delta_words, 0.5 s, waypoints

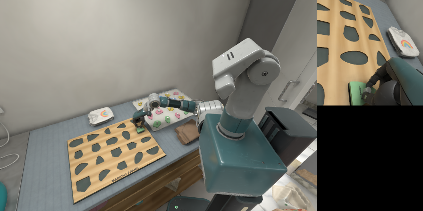R -119 690 688, 2 100 -9, -100 3 9, 0, tips 15 37 125, 15 60 126, 7 45 64, -10 42 58, -22 41 52. Base. Camera 735, 1 60 80, 100 -2 0

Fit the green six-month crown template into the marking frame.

R left 1 down 9 away 1 tipaway 0 close 1t501508498i501491498m500500500r500500500l501499501 B500500500
